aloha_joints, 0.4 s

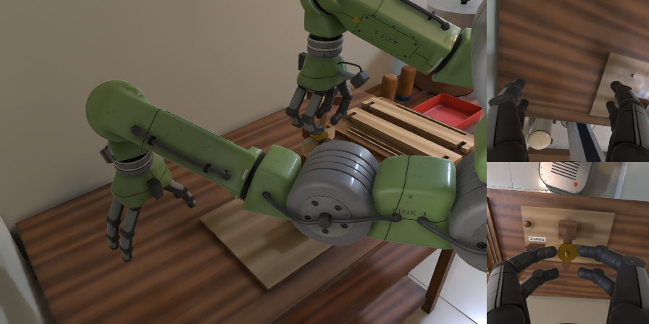R joints -41 16 71 27 63 -151 -3, 464 142 1049, 0 0 -100, -30 95 0, 28, tips 19 -22 130, 18 22 131, -18 22 131, -18 -22 130. L joints 42 -5 74 39 140 131 -154, 455 491 957, 14 -5 -99, 39 -91 10, 126, tips 18 74 147, 18 -74 147, -18 -74 147, -18 74 147. Torso joints 756. Base. Camera -97 543 1466, 74 -31 -59, -42 -91 -5
[0.733, -0.094, 1.298, 0.679, 2.447, 2.284, -2.684, 1.00, 0.018, 0.074, 0.147, 0.018, -0.074, 0.147, -0.018, -0.074, 0.147, -0.018, 0.074, 0.147, -0.723, 0.284, 1.244, 0.464, 1.102, -2.643, -0.049, 0.22, 0.019, -0.022, 0.130, 0.018, 0.022, 0.131, -0.018, 0.022, 0.131, -0.018, -0.022, 0.130, 0.756, 0.000, 0.000, 0.000]

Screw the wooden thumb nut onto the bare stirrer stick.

[0.733, -0.094, 1.298, 0.679, 2.447, 2.284, -2.684, 1.00, 0.018, 0.074, 0.147, 0.018, -0.074, 0.147, -0.018, -0.074, 0.147, -0.018, 0.074, 0.147, -0.724, 0.290, 1.255, 0.449, 1.109, -2.650, -0.041, 0.22, 0.019, -0.021, 0.131, 0.018, 0.022, 0.131, -0.018, 0.022, 0.130, -0.018, -0.022, 0.130, 0.756, 0.000, 0.000, 0.000]
